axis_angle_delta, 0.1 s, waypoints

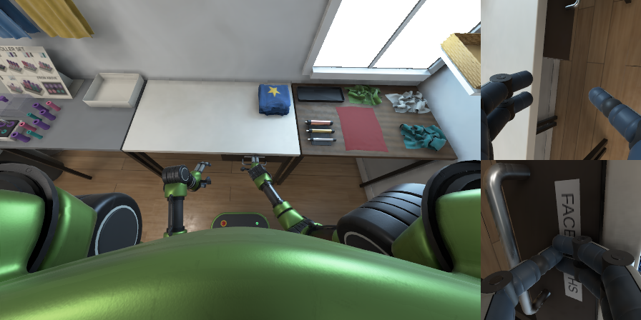R 511 -89 718, 86 -3 -50, 50 -1 86, 0, tips 0 -7 144, 12 1 144, -12 1 144. L 370 169 866, 63 -31 -71, -75 1 -67, 55, tips 0 37 145, 12 -35 146, -12 -35 147. Base. Head 0 66. Camera 90 0 1640, 41 0 -91, 0 -100 0

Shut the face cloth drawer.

right position: -0.4 0.1 0.6; rotation: 0.31 -0.90 0.31 0.3; thumb: 0.0 0.1 -0.1; index: 0.0 0.3 0.2; middle: 0.0 0.3 0.2
left position: 0.0 -0.1 0.0; rotation: -0.66 -0.05 -0.75 0.4; gripper: 5.6; thumb: 0.0 0.1 0.0; index: 0.0 0.0 0.0; middle: 0.0 0.0 0.0
base: 0.0 0.0 0.0
head: -0.2 0.0
